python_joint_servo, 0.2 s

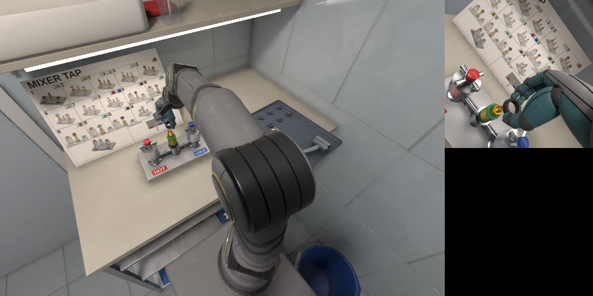R joints 50 -7 41 111 23 40 -30, 478 -9 167, 0 0 -100, 99 15 0, 23, tips 13 20 104, 20 56 105, 6 56 105. Torso joints 464. Base. Head -34 50. Camera 3 115 592, 53 -36 -76, -56 -83 0
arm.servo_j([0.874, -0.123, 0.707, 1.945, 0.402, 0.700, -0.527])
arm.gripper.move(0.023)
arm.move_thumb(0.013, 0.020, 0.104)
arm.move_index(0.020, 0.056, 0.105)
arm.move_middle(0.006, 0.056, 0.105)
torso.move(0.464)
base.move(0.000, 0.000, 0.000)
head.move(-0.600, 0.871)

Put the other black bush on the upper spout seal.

arm.servo_j([0.861, -0.100, 0.718, 1.972, 0.405, 0.651, -0.536])
arm.gripper.move(0.009)
arm.move_thumb(0.013, 0.027, 0.103)
arm.move_index(0.019, 0.053, 0.104)
arm.move_middle(0.005, 0.052, 0.104)
head.move(-0.602, 0.872)
